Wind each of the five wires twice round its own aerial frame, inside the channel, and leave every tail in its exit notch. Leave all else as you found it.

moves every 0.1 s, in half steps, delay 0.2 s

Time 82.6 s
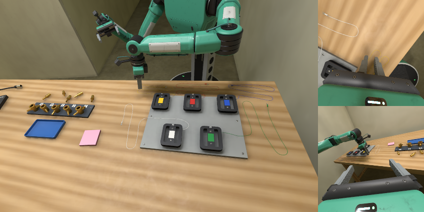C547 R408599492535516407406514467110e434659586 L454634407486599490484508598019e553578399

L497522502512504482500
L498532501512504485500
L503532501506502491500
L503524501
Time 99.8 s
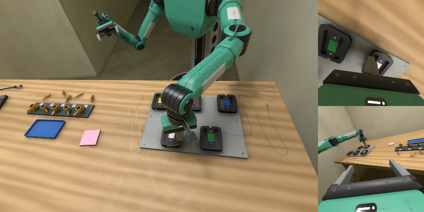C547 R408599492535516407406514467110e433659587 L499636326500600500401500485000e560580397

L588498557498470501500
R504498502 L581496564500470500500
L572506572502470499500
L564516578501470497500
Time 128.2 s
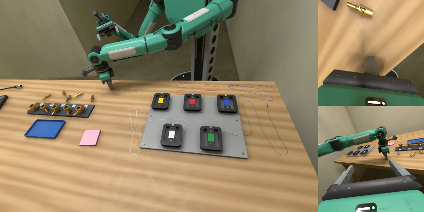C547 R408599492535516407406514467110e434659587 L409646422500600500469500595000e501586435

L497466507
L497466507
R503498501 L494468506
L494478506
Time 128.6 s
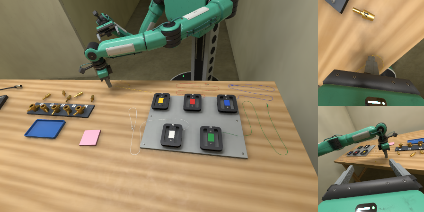C547 R408599492535516407406513467110e434659587 L408640422500600500467500594000e500583437

L496490508499500503500
hold
hold
L484498479498488511500
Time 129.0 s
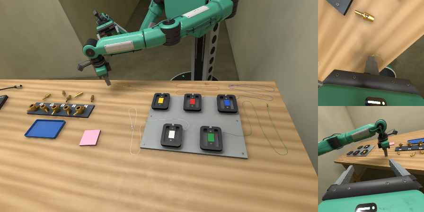C547 R408599492535516407406514467110e434659587 L408637422501600499466501594000e499581437

L471502450494478523500
L467500428491480530500
L468496413487486535500
L473494405486488536500
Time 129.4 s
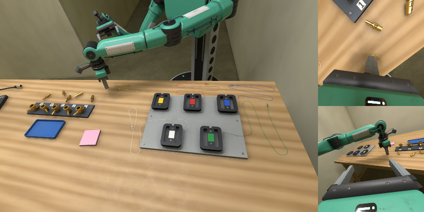C547 R408599492535516407406513467110e434659587 L405638413492600495457501590000e500581436

L479494403486486533500
L486494403488482532500
L494494401491478533500
L501494401491478530500
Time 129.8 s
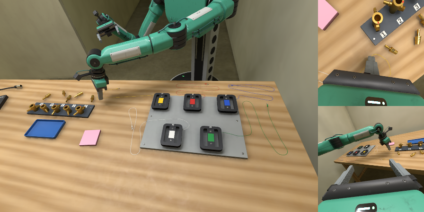C547 R408598492534516407406513467110e434659587 L402637391472595483447500585000e505582430

L508494401490478528500
L517494402492476527500
R498500501 L525494404493476526500
L532494407494478523500
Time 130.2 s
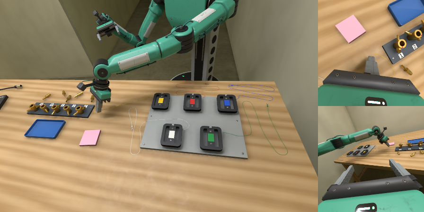C547 R408598492535516407406513467110e434659587 L406637369460587471433495574000e512584423

L539494407496478519500
L547494408498478516500
L554496411500476514500
L562496416501476512500
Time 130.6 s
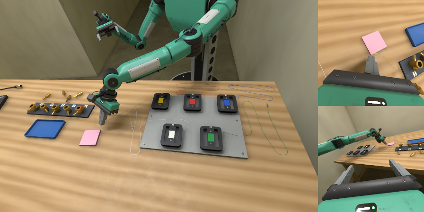C547 R408598492534516407406513467110e434659587 L415637350456581462422487562000e520586416

L566496420502476511500
L574496424504476507500
L580496429508476504500
L586496435510476501500
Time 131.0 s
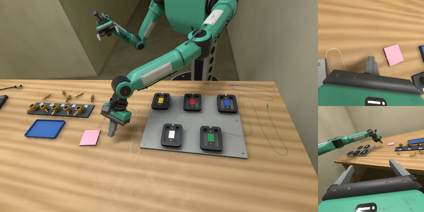C547 R408599492535516407406513467110e434659587 L430637334459581457414481547000e529586410

L593498441513476498500
L596498450515474497500
L601500454516474494500
L601502464518472495500
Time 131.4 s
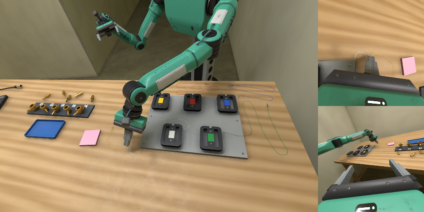C547 R408599492535516407406513467110e434659587 L449637323468586460407479529000e537585405

L595502473520472494500
L580502480516476494500
L560498486511482495500
L545488489508486497500
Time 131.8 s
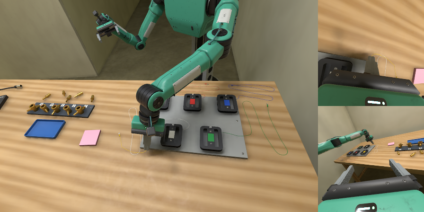C547 R408599492535516407406514467110e434659587 L469638319480593470402481507000e545583401

L534478489505490497500
R503498501 L527482489503492498500
L525490491502494499500
L543498493507488496500
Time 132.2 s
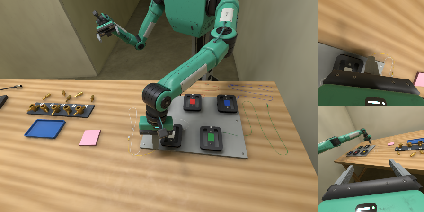C547 R408599492535516407406514467110e434659587 L476635319484596476401483498000e549582400

L561500498512480492500
L569500502516478492500
L569498507518478491500
L567498510519480489500
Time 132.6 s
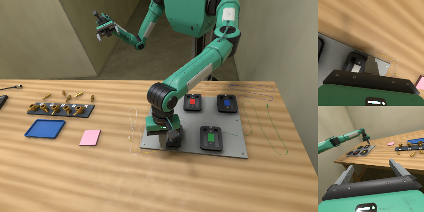C547 R408599492535516407406514467110e434659587 L484635320490598483402487487000e552581399

L565500512517480489500
L559500513513482491500
L551498512508484494500
L534498504502490496500
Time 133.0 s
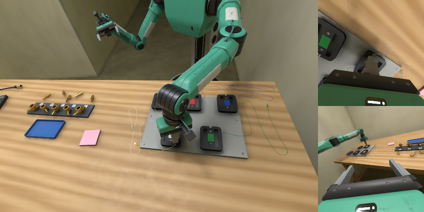C547 R408599492535516407406514467110e434659587 L496636325497600497404497472000e556581398

hold
hold
hold
L545500513497486499500
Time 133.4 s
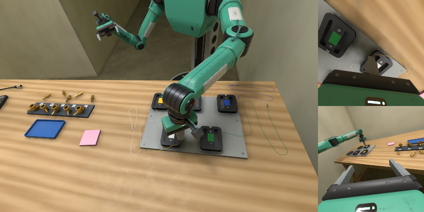C547 R408599492535516407406514467110e434659587 L500636327499600501406499467000e562581397

L579502539497472499500
L590500555499466498500
R504498499 L582498561499466498500
L572508565499466498500
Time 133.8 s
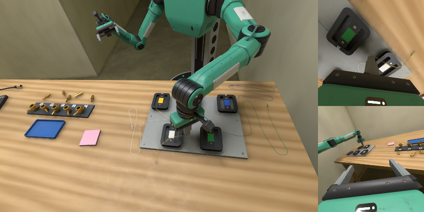C547 R408599492535516407406514467110e434659587 L509636333499600500411499455000e576581395

R502498499 L564518568499468498500
L553514561501472497500
L541502550501478497500
L529488533501484497500
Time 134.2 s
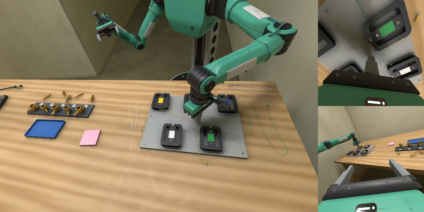C547 R408599492535516407406514467110e434659587 L520639349498600500424498436000e599583396

L523480521499490496500
L522484512499494496500
L521494513501494497500
L526496538499482496500
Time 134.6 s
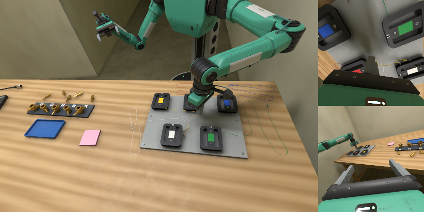C547 R408599492535516407406514467110e434659587 L523636356498600500430499428000e607582398

L530496567499470496500
L525496577501466497500
L518498577501464497500
L509500578499462496500
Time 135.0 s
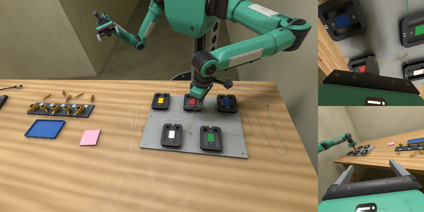C547 R408599492535516407406514467110e434659587 L525636367498600500442499418000e612582400

L502502578501462494500
L492500578502464496500
L485500575502464496500
L477508573502464496500
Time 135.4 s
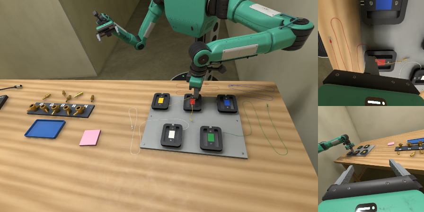C547 R408599492535516407406514467110e434659587 L523636383498600499467498406000e616583401

L470516570502466496500e455500487
L461514564502466496500e447502485
R502498503 L453508560502464496500
L447504554503464498500
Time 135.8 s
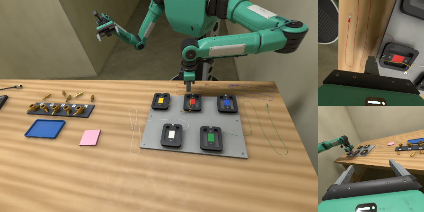C547 R408599492535516408406514467110e434659587 L515638396498600498494498400000e610583399

L445500547503466498500
L443498538503464498500
L445498532503464498500
L451500523502466499500
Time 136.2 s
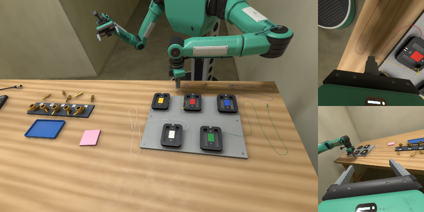C547 R408599492534516407406514467110e434659587 L502639405499600499521499402000e596585396

L460500515502466499500
L463500510503464501500
L464498507501464502500
L465498502500466500500
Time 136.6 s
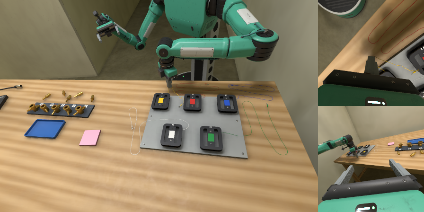C547 R408599492534516407406514467110e434659587 L491640407500600499547499412000e584586395

L467496498502466499500e462496501
L471496496503470501500
L478496496501478502500
L488498501501488502500
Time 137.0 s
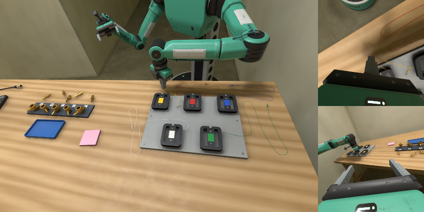C547 R408599492534516407406513467110e434659587 L484640406500600500569500427000e577586395

hold
hold
hold
L499496506500486500500
L497496507500472500500
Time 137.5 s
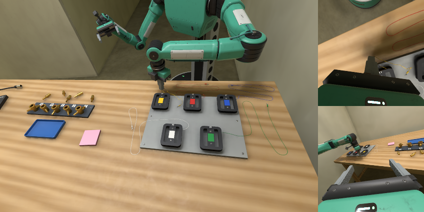C547 R408599492535516407406514467110e434659587 L482640405500600500574500433000e574586395

L497496507500468500500
L497498507501466502500
L497498507499466503500
L497498507501466502500
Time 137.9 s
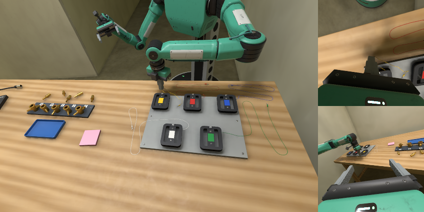C547 R408599492535516407406514467110e434659587 L482640405500600500585499447000e573586395

L494498506500466500500
L494500506500466500500
L496502508501466502500
L496504508501466502500
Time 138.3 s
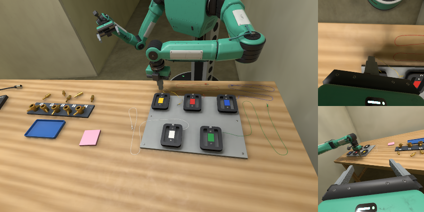C547 R408599492535516407406513467110e434659587 L481640405500600499596500471000e573587395

L496506508501466502500
L496506508501466502500
L494506506501466502500
L494506506501466502500e491502501
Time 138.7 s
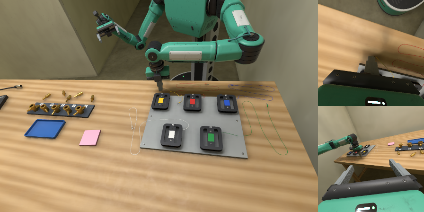C547 R408599492535516407406513467110e434659587 L481642405500600499600500496000e573588395

L494504506501466502500e491502501
L496502508501466502500e496502501
L496502508503472501500
L496500508503480501500
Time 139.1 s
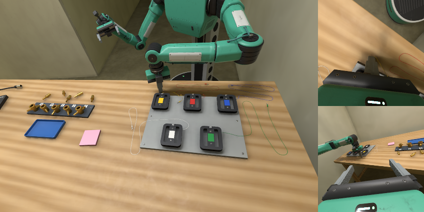C547 R408599492535516407406513467110e434659587 L480643405500600499597500523000e572589396

L496500508501488502500
hold
hold
hold
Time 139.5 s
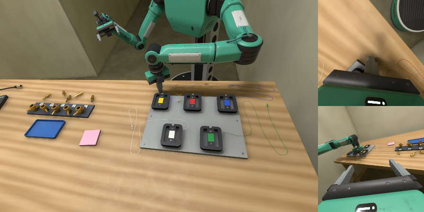C547 R408599492535516407406514467110e434659587 L480644404500600499592500539000e572589396

L499500510501518502500
L501500509501534502500
L501500509503538501500
L501500509503538501500
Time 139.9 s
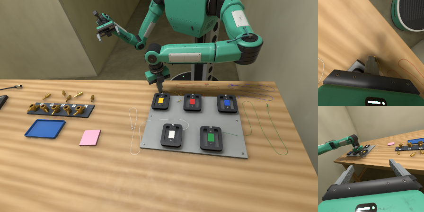C547 R408599492535516407406513467110e434659587 L480644404500600499594500534000e572589396

L500500507501540502500
L500500507501540502500
L503500508501540502500
L503500508501540502500
